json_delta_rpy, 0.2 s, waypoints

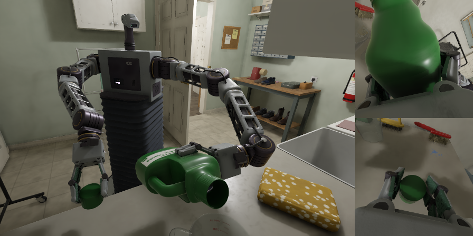R 760 277 976, 65 47 -60, 59 -80 0, 55. L 694 524 1064, 58 -81 -9, -27 -29 92, 91. Camera 1041 597 1364, -89 -25 -39, -28 96 3

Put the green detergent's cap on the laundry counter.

{"right": {"position": {"x": -1.4, "y": -0.2, "z": -25.7}, "rotation": {"roll": 0.0, "pitch": -0.1, "yaw": 0.0}, "grip": 0.40}, "left": {"position": {"x": 0.8, "y": 1.1, "z": 3.3}, "rotation": {"roll": -4.6, "pitch": 3.7, "yaw": 0.1}, "grip": 0.73}}
